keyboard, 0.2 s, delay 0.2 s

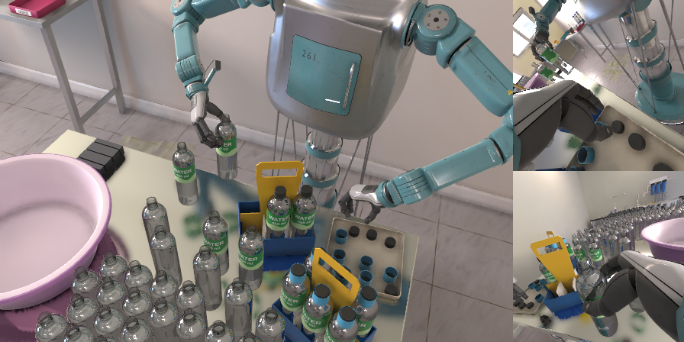R -71 800 941, 73 57 -37, -45 0 -89, 52, tips 14 14 124, 21 81 125, 4 81 125. L 295 922 763, 0 100 0, 80 0 -60, 35, tips 15 -22 124, 21 -72 126, 4 -72 126. Base. Camera 1003, 2 71 71, 100 -2 0

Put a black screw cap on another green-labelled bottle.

R> d25 f14 s20 q1 x15
